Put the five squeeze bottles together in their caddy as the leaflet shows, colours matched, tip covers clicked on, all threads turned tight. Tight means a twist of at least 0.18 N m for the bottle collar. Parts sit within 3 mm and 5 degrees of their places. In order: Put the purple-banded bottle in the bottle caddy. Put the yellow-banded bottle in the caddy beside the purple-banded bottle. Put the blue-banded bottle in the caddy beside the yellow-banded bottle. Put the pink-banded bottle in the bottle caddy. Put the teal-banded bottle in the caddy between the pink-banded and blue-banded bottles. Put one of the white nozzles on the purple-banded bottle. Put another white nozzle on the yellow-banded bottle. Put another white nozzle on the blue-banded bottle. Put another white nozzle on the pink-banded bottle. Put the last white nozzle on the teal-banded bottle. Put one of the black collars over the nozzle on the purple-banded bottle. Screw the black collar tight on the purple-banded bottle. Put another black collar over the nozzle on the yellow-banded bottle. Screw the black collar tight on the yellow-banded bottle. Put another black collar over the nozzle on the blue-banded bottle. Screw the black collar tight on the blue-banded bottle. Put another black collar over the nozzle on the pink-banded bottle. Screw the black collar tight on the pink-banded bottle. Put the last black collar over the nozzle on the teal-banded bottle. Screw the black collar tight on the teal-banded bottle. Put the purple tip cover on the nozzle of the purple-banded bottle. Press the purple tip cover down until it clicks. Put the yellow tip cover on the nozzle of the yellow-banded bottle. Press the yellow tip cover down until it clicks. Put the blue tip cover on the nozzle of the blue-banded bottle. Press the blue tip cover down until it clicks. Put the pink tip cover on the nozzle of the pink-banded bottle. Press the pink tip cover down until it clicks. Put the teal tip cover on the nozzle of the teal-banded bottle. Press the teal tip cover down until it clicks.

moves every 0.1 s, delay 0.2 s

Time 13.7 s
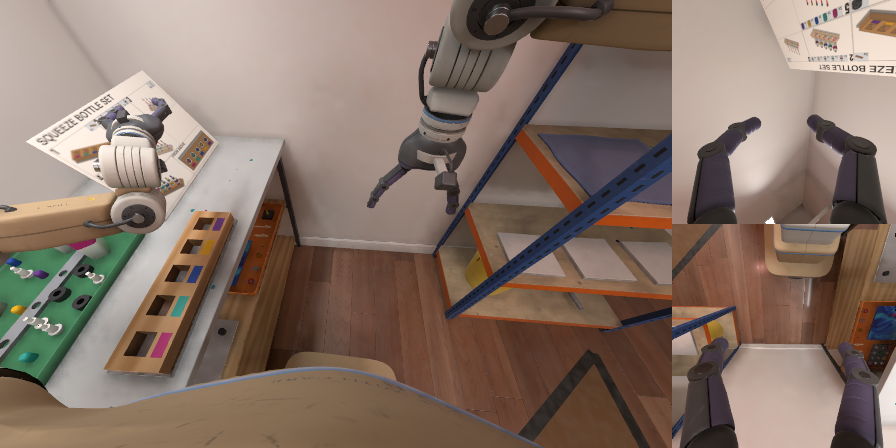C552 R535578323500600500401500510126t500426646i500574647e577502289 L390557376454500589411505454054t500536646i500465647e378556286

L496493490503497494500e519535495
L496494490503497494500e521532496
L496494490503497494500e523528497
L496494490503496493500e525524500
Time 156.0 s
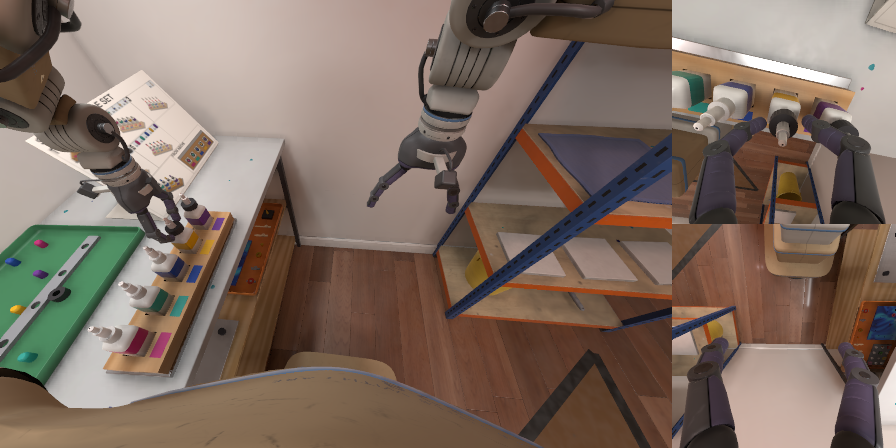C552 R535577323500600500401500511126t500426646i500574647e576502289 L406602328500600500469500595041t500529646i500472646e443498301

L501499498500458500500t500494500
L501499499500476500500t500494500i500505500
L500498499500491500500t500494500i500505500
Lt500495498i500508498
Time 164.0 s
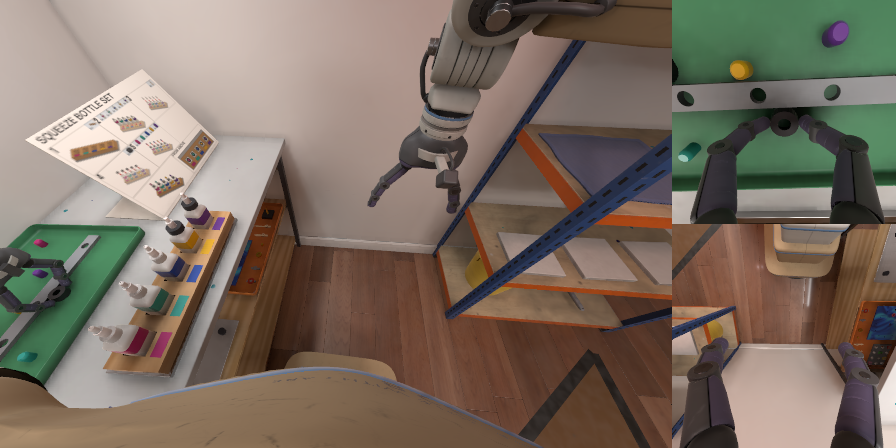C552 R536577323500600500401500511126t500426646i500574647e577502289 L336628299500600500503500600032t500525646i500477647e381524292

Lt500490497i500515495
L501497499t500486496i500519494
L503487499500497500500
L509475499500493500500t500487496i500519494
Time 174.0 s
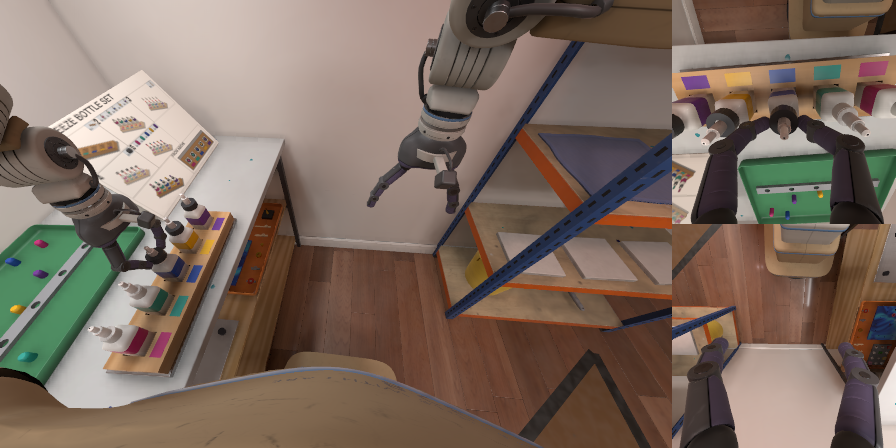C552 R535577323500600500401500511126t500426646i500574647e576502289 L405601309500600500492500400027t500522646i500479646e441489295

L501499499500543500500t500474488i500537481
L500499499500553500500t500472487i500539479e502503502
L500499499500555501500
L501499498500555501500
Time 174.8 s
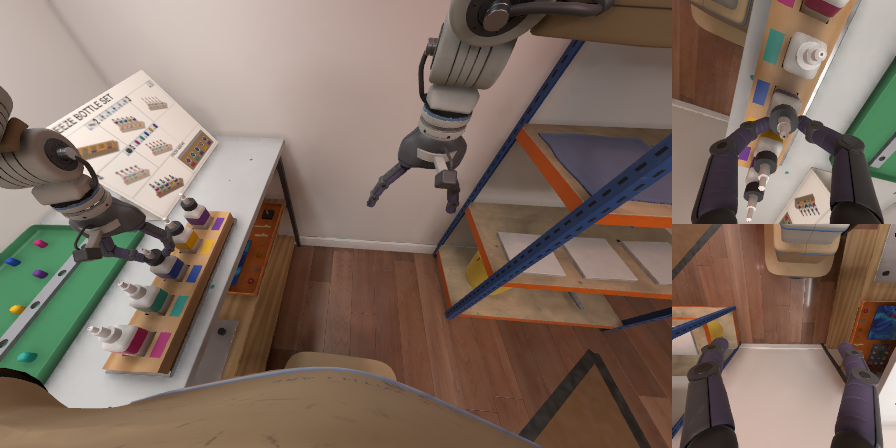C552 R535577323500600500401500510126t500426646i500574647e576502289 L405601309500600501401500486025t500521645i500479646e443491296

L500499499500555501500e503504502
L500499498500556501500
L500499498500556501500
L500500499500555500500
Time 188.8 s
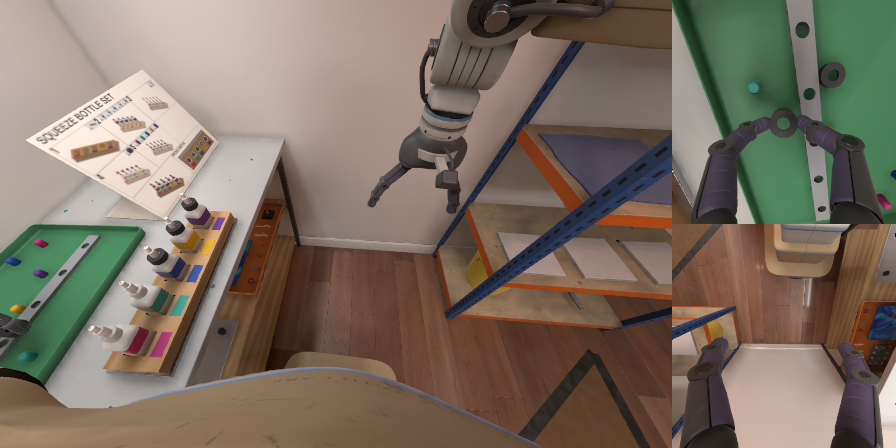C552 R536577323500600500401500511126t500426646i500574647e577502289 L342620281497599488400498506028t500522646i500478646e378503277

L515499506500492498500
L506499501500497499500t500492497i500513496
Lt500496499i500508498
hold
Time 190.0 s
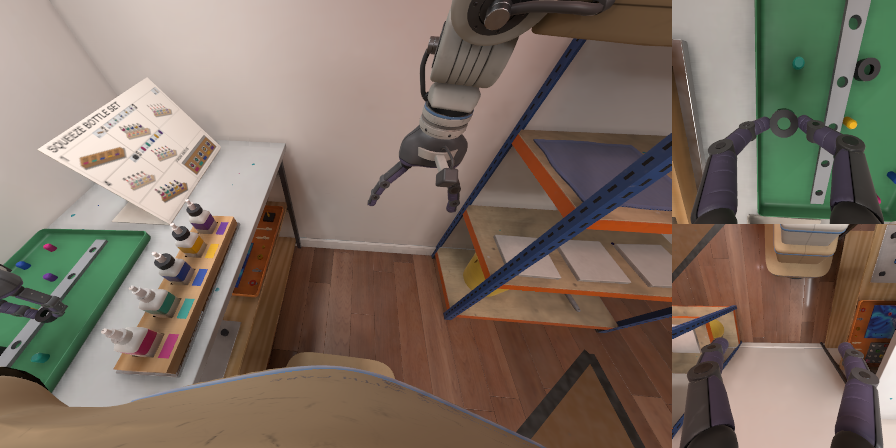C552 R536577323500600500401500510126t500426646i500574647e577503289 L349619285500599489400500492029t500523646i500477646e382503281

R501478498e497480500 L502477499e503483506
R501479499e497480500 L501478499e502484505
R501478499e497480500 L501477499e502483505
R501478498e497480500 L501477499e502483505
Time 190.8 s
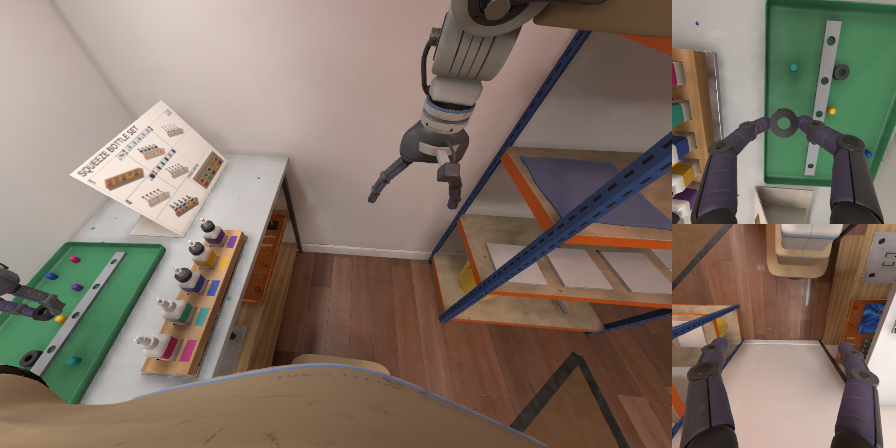C552 R536575324500600500401500511126t500426646i500574647e576502289 L349618286501599489400500492029t500523646i500477646e386504287

R501478498e497480501 L501478499e502484505
R501478498e497480501 L501478498e502484506
R501478499e497479501 L501477498e503484506
R501482499e498481502 L501480499e502487507
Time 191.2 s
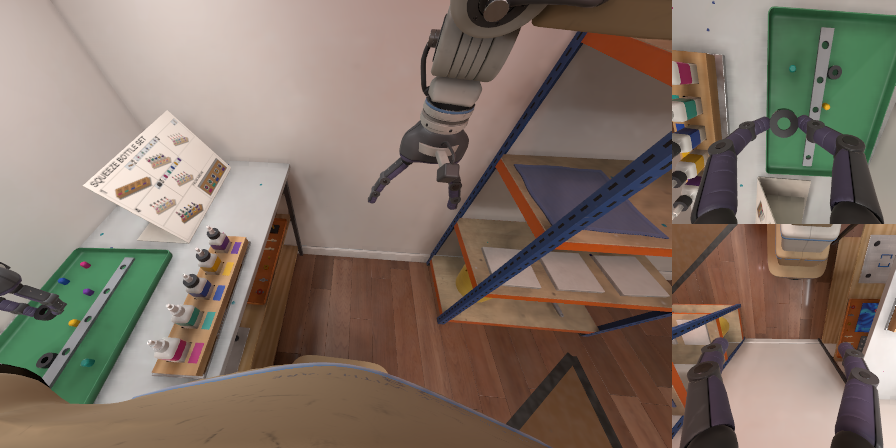C552 R536575324500600500401500511126t500426646i500574647e576501289 L349618286500599489400499492029t500523646i500477646e388505289

R502487498e498486502 L501486499e501492507
R502493498 L501492498e502499506
Le502503504
R501498498
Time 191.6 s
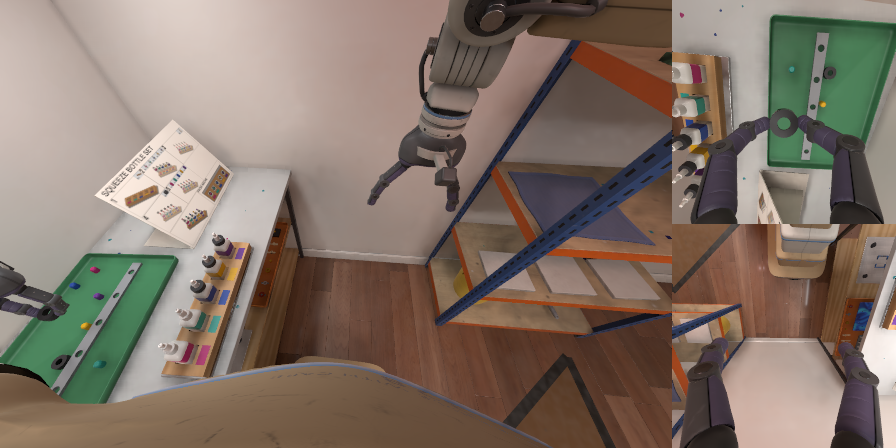C552 R536577324500600500401500511126t500426646i500574647e576502290 L349620286501599489400500492029t500523646i500477646e389508292

hold
hold
hold
B499497504
B497492511
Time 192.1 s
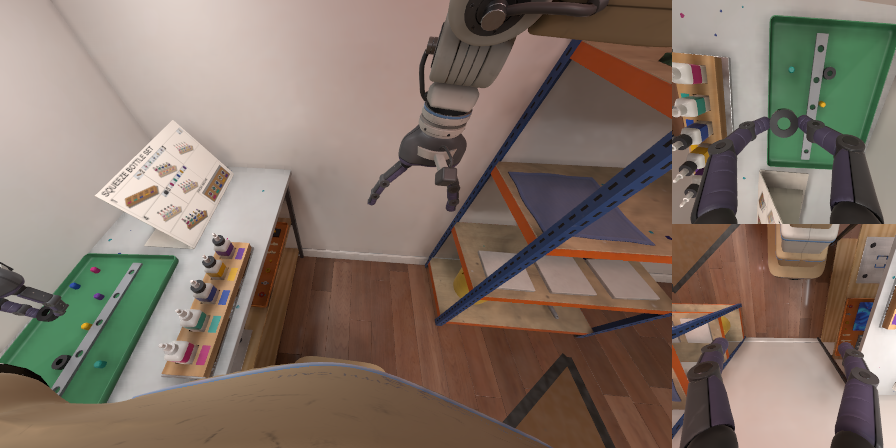C552 R536577324500600500401500511126t500426646i500574647e576502290 L349620286501599489400500492029t500523646i500477646e389508292

B497490513
B498494508
hold
hold
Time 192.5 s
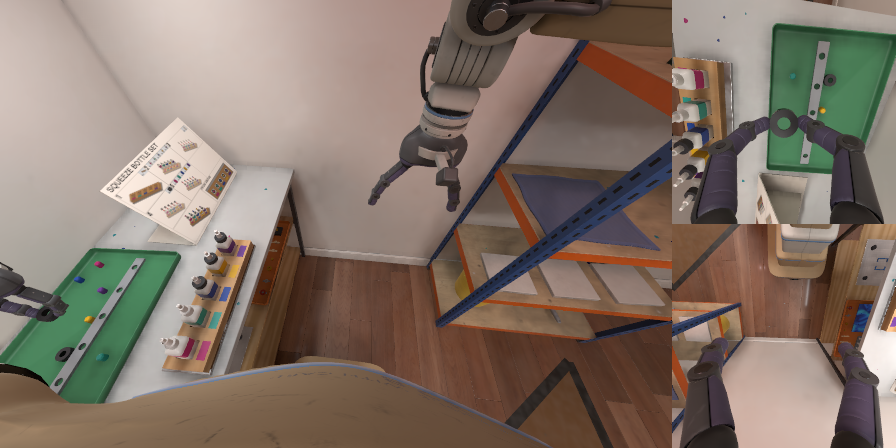C552 R536577324500600500401500511126t500426646i500574647e577501289 L350620286501599489400500492029t500523646i500477646e389508292

hold
hold
hold
hold
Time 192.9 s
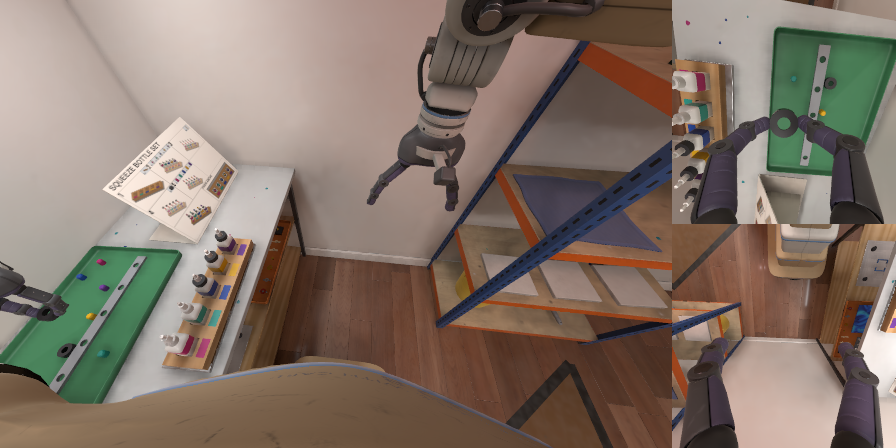C552 R535577324500600500401500510126t500426646i500574647e576502290 L349620286501599489400500492029t500523646i500477646e389508292

hold
hold
hold
L514501497500492499500
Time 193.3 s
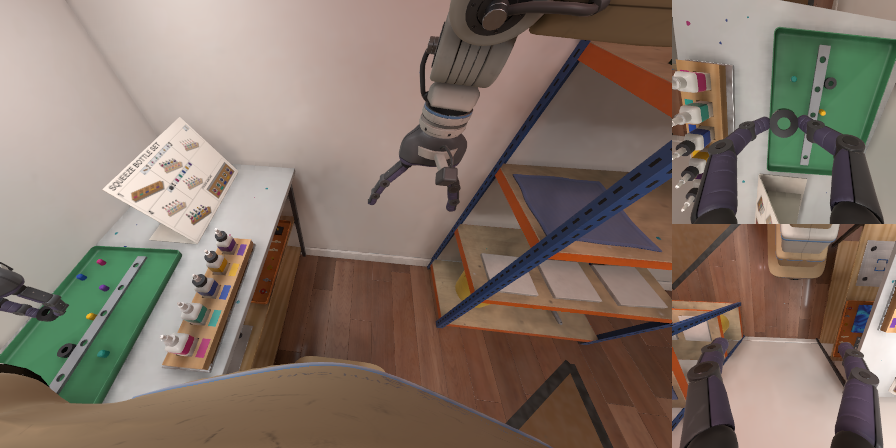C552 R536577324500600500401500510126t500426646i500574647e576502290 L349619286500599489400500492029t500523646i500477646e389508292

L529504494500483498500
L543507492499473497500
L553509490498466496500
L559511489497463496500t500493498i500508498
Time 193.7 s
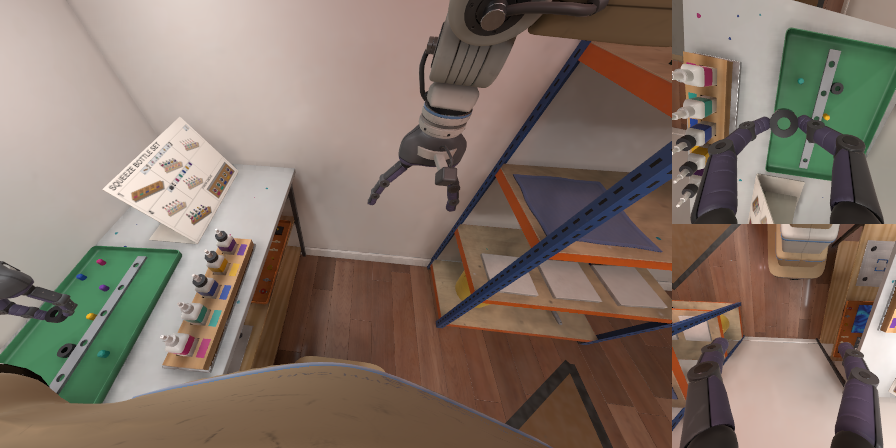C552 R536577324500600500401500511126t500426646i500574647e577502290 L355621285503599489402501480029t500523646i500477646e390507293

L560511489496463495500t500492497i500510497
L559511489495463495500t500490497i500512496
L555510490494466495500t500490496i500515495e496505500
L545507492495472496500t500489496i500517494
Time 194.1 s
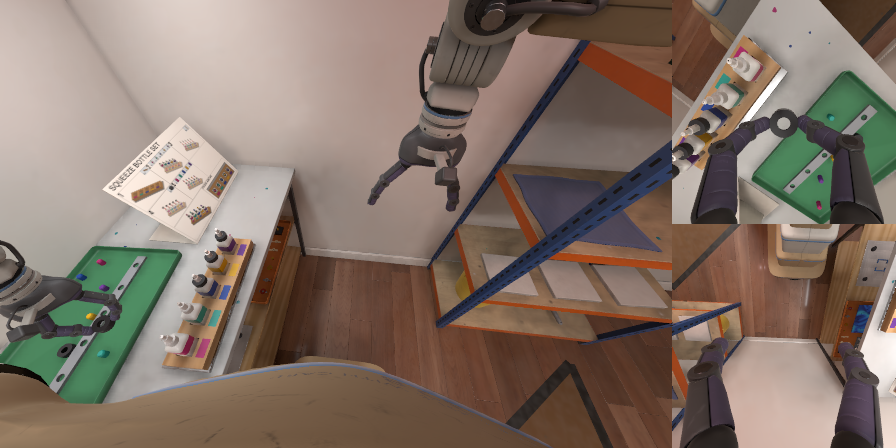C552 R536577324500600500401500511126t500426646i500574647e576502290 L382627281516598490430504429028t500522646i500477646e392505294

L533505494496480497500t500488496i500519494
L522503495497487497500
L513501496498492498500t500490497i500516495
L507500498499496499500t500494498i500509497
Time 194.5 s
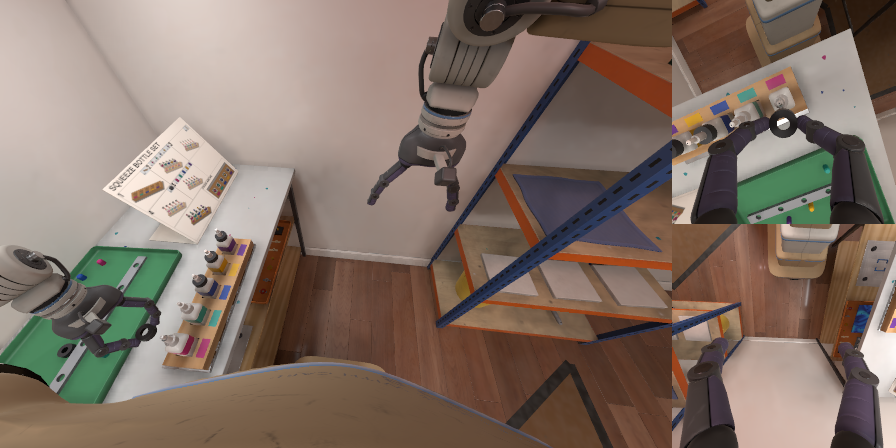C552 R535577324500600500401500511126t500426646i500574647e576502290 L398630278524597490459501409028t500522645i500477646e391507294

L504499498t500495499i500507498
hold
Li500508498
L500498499500499500500
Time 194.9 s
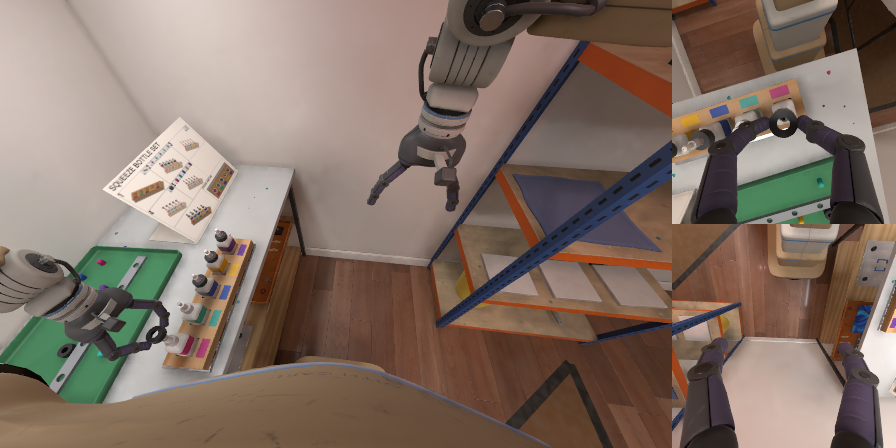C552 R535577324500600500401500510126t500426646i500574647e576502290 L402631278526596490466500406029t500522646i500477646e390509294

hold
L501499499
hold
L501499499
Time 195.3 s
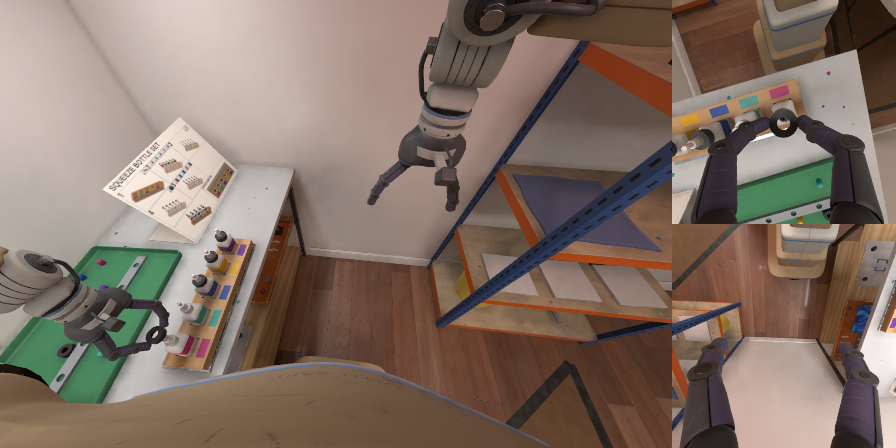C552 R535577324500600500401500511126t500426646i500574647e576502290 L402631278526596490467500406029t500523646i500477646e390508294

L501503498
L501509497501500500500
L501513498e500517508
L501514499e505519512
L501510499e507516511
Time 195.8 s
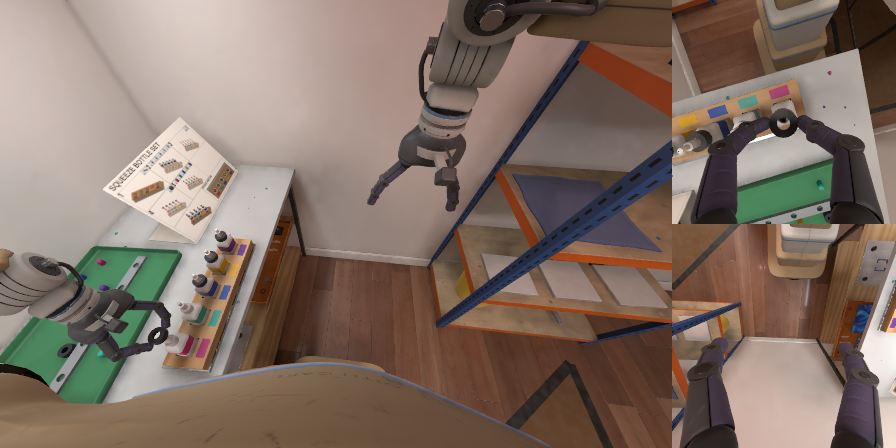C552 R535577324500600500401500511126t500426646i500574647e576502290 L402634277527596491467500406029t500523646i500477646e389513296

L502504499e507509508
hold
L501499498
hold
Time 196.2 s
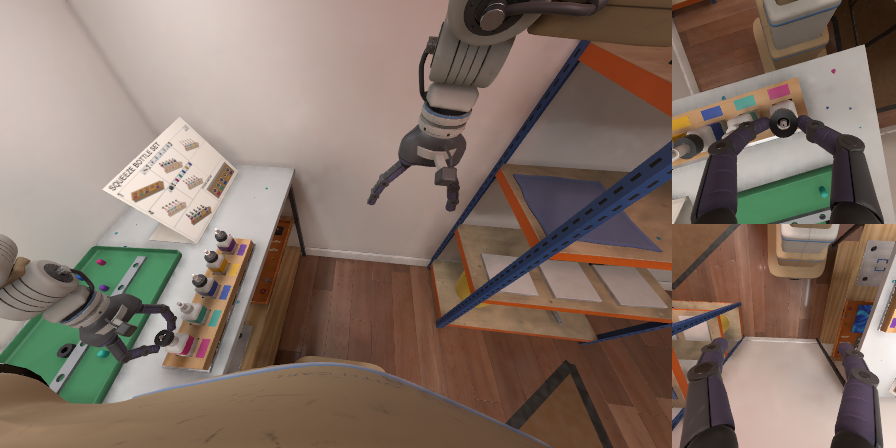C552 R536577324500600500401500511126t500426646i500574647e576501289 L402638277527596491467500406029t500523646i500477646e392517299

hold
L500499499
L500500498e505503505
L501503498e508509508
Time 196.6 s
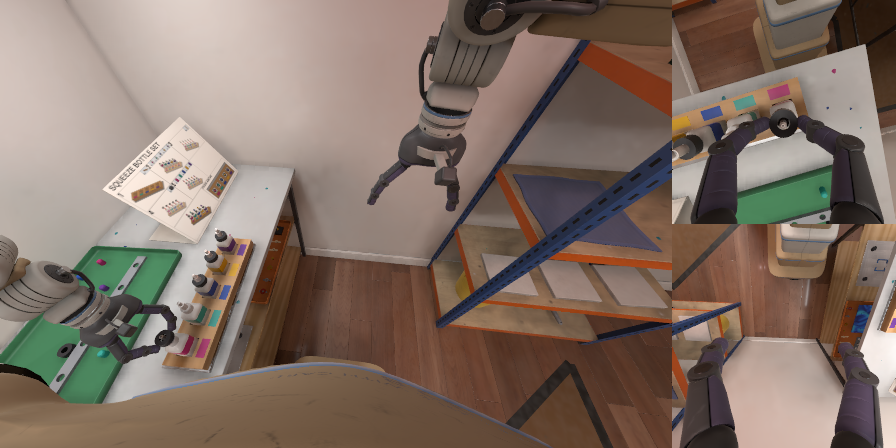C552 R535577324500600500401500511126t500426646i500574647e576501290 L402638277527596491467500406029t500523646i500477646e392517299

L501507499e507513508
L501509499e505514507
L501508499e505513506
L501505499e503507504
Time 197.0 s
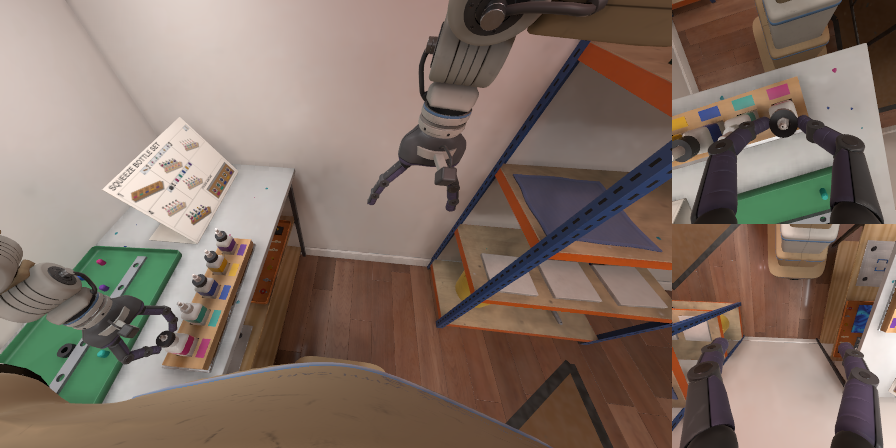C552 R535577324500600500401500511126t500426646i500574647e576501290 L402640277527596491467500406029t500523646i500477646e394521301

Le501503501
Lt500494498i500509498
Lt500493498i500511497
Lt500494498i500509497
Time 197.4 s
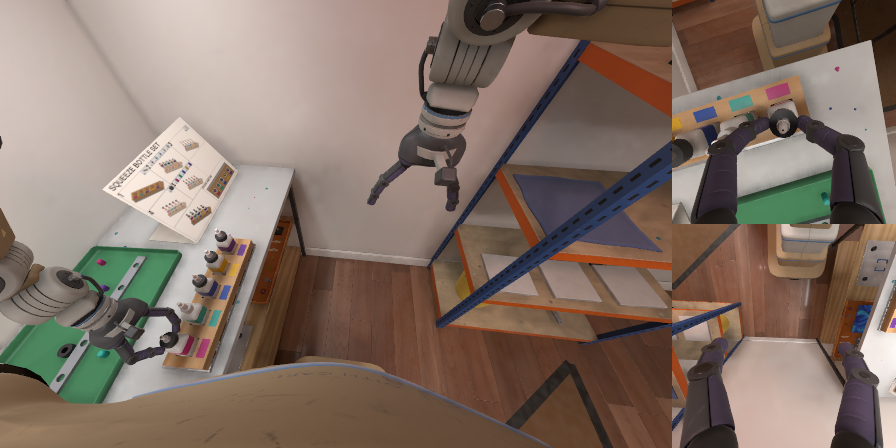C552 R535577324500600500401500510126t500426646i500574647e576502290 L402643277527596491467500406029t500522646i500477646e394524302

Lt500498499i500503499
Lt500501500i500499500
Lt500503500i500497500
Lt500505500i500495500
hold
Lt500503500
Li500499500
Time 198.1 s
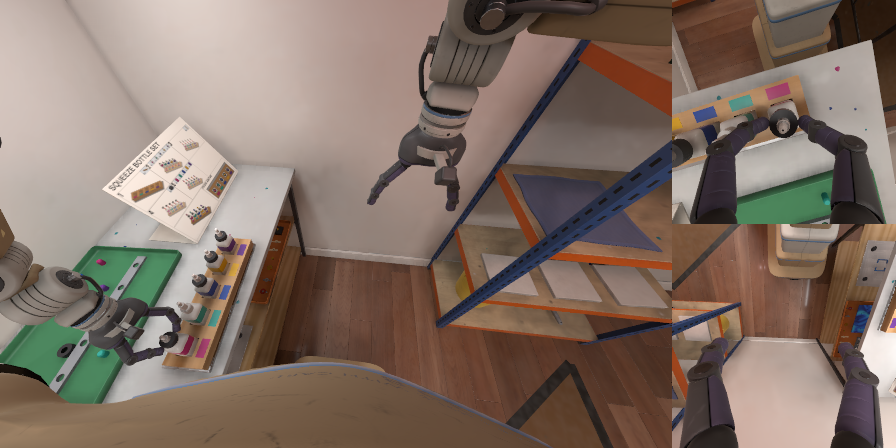C552 R535577324500600500401500510126t500426646i500574647e576501290 L402643277527596491467500406035t500525646i500474646e394524302

L501498498500499501500t500501500
L501498498499490505500e515504509
L502499498498478510500e531510518
L503499498498467514500e544517522
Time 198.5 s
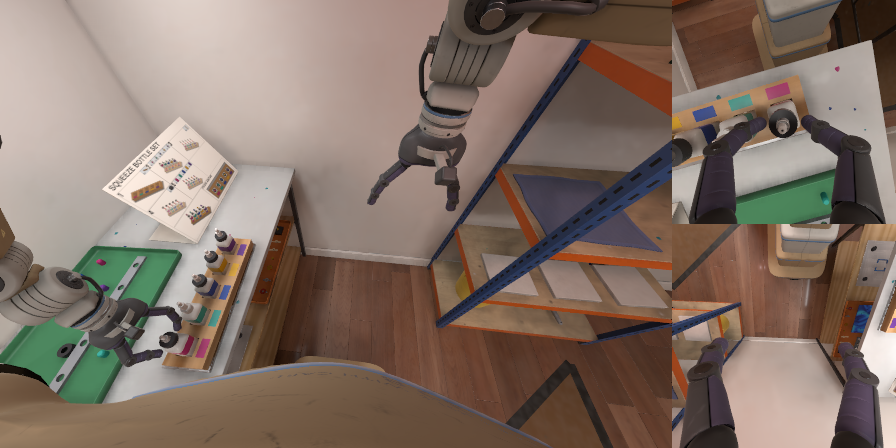C552 R536577324500600500401500510126t500426646i500574647e576501290 L402643277524597492473499404041t500529646i500472646e397525304

L503498498499461516500t500496500i500505500e554525521
L503499498501461515500e558529517
L502499499503471512500t500496500e553530510
L502499498503504506500t500496500i500505500e539527504
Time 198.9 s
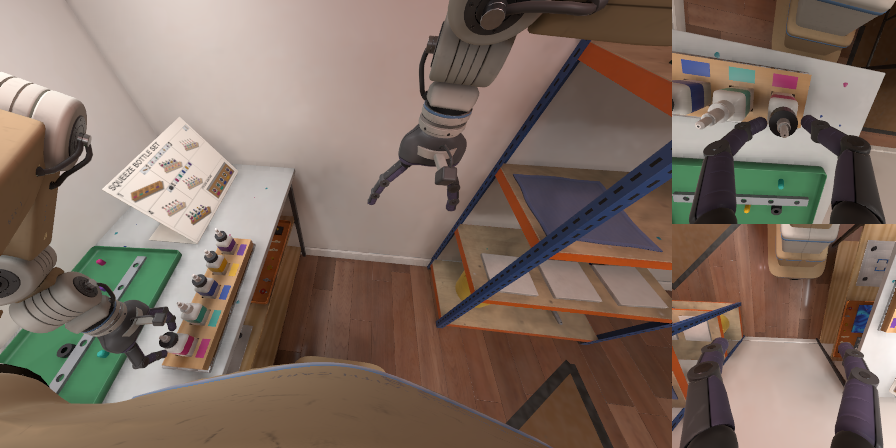C552 R535577324500600500401500511126t500426646i500574647e576501289 L402643277505600498525496403035t500526646i500475646e418535312

L501499498501537502500t500496500i500504500
L500499499500552500500t500501500i500501500
L500499499500555500500t500490497i500515495
L501499499500556500500t500479492i500530487
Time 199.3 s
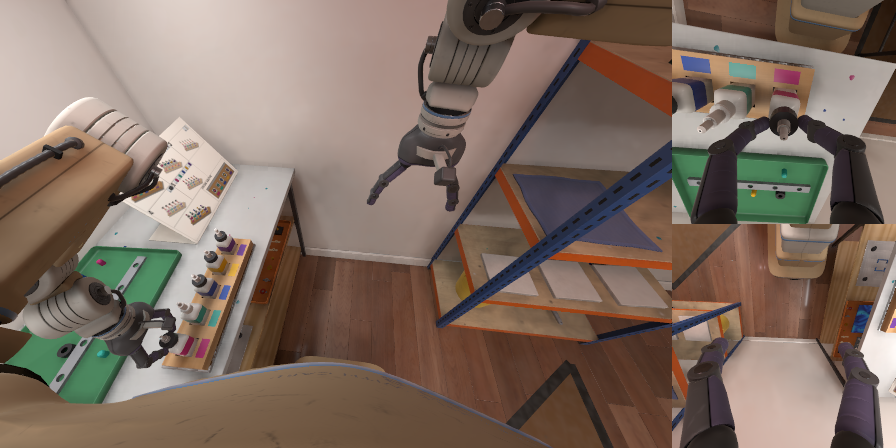C552 R535577324500600500401500510126t500426646i500574647e575501289 L402643277499600500500500400030t500524646i500477647e428542313

L501499498500555500500t500472487i500539479
L501498498500555500500
L501498498500555500500t500473487i500539479
L501499498500556500500
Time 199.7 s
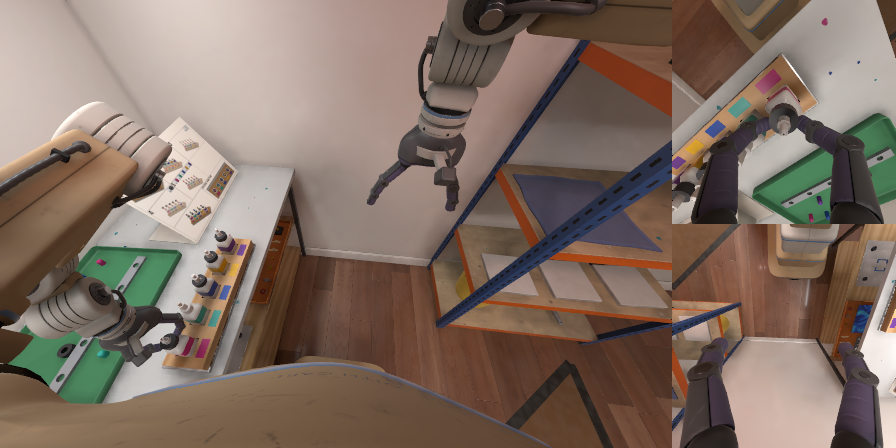C552 R535577324500600500401500511126t500426646i500574647e576501289 L402643277500600500420500440025t500521645i500480646e429543313

L500499498500555500500e502499501
L500499499500555501500
L500499499500555501500
L501498498500555500500
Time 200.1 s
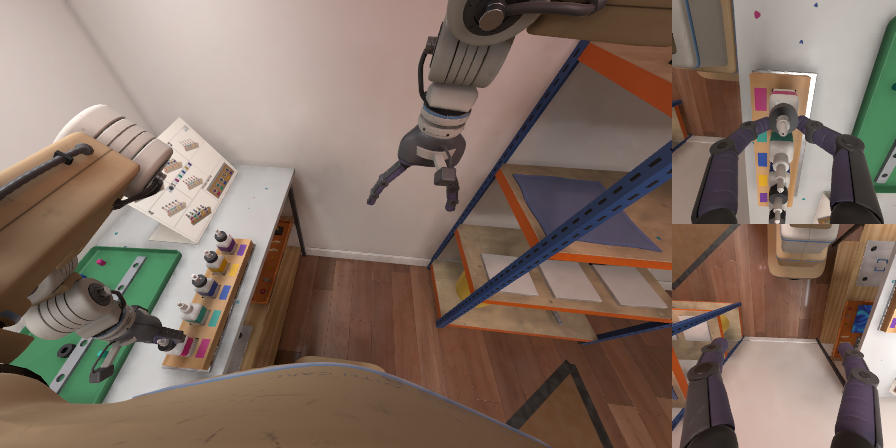C552 R535577324500600500401500511126t500426646i500574647e576502290 L402644277500600500402500519024t500521645i500479646e429544313

L501498498500555500500
L500499499500555500500
L500499499500555500500e503500500
L501499498500554501500
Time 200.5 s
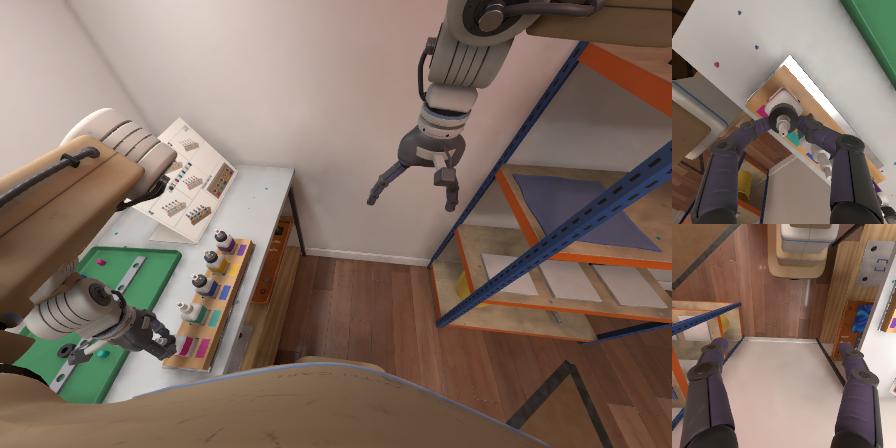C552 R535577324500600500401500511126t500426646i500574647e576502290 L402644277500600500439500579024t500521645i500479646e429545313

L501499498500554501500
L501499499500555500500
L500499499500555500500
L500498499500556500500e501498500
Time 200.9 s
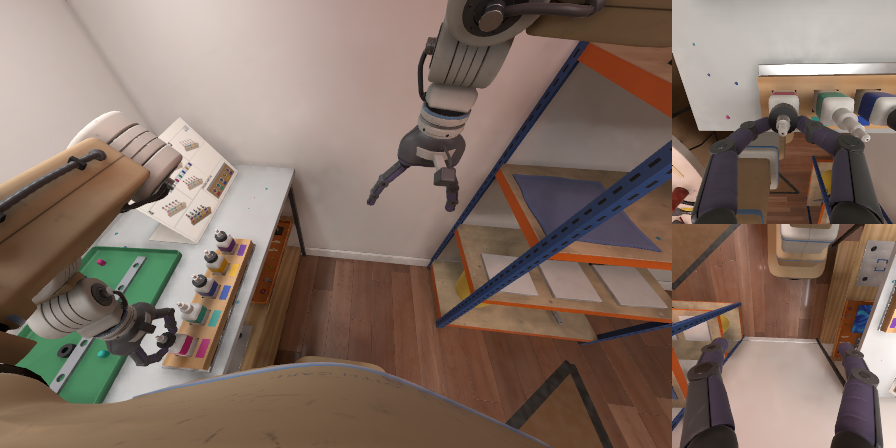C552 R535577324500600500401500511126t500426646i500574647e576502290 L402644277499600500515501599024t500520645i500479646e431546313

L500499499500556500500
L501499498500555500500
L501499498500556500500
L501499499500556500500
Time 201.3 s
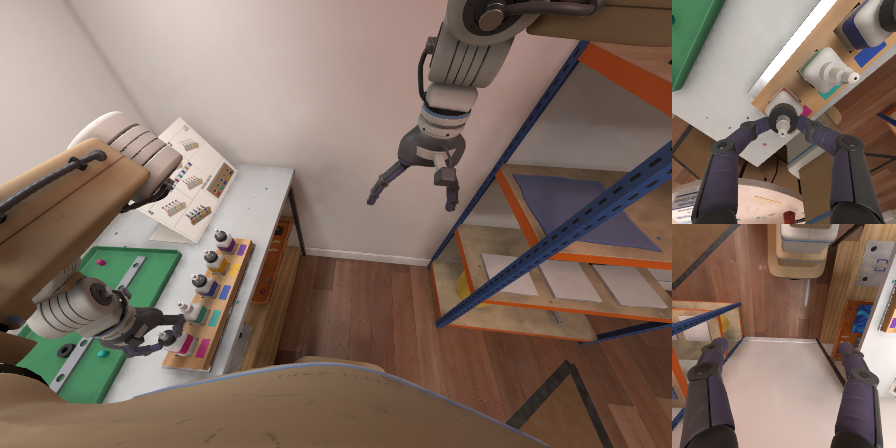C552 R535577324500600500401500511126t500426646i500574647e576502290 L402644277500600500583501556024t500520645i500479646e431546313

L501499499500556500500
L500499499500554500500
L500499498500551500500e500498501
L501498498500532500500
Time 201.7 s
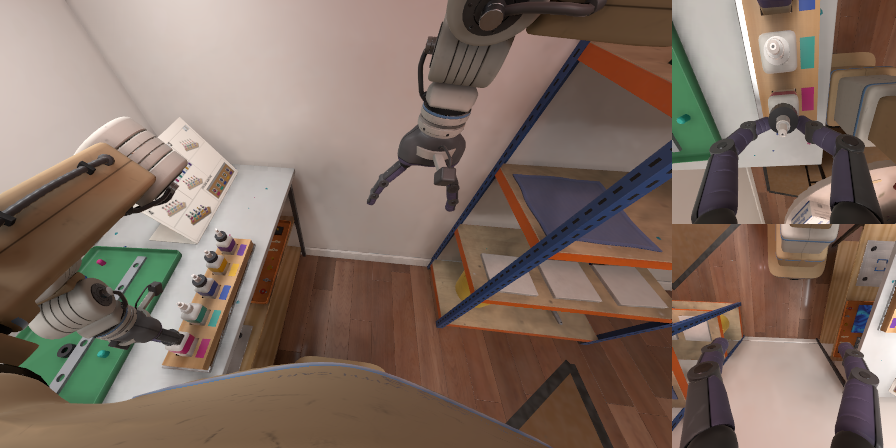C552 R535577324500600500401500511126t500426646i500574647e576501290 L402644277500600500594500467024t500520645i500479646e432548313

L501498499500512500500
Lt500476490i500536481
Lt500482493i500529487
Lt500489496i500519493
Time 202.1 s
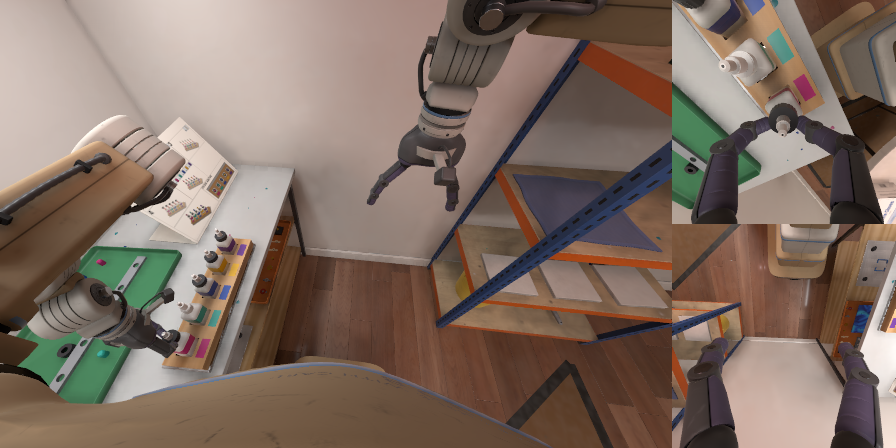C552 R535577324500600500401500510126t500426646i500574647e576501290 L402644277500600500581500441024t500520645i500479646e431547313

Lt500496499i500507498
Lt500501500i500499500
Lt500502500i500497500
Lt500504500i500496500
Lt500506500i500494500
hold
Li500497500
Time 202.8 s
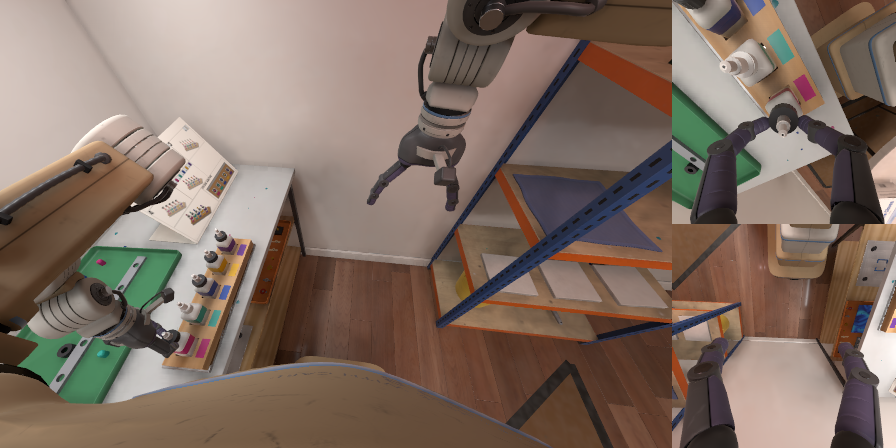C552 R535577324500600500401500511126t500426646i500574647e576501290 L402644277500600500581500442032t500524645i500476646e431547313

L501498498500498500500
L501498498500486500500
L501499498501472500500t500500501
L500499499501459500500
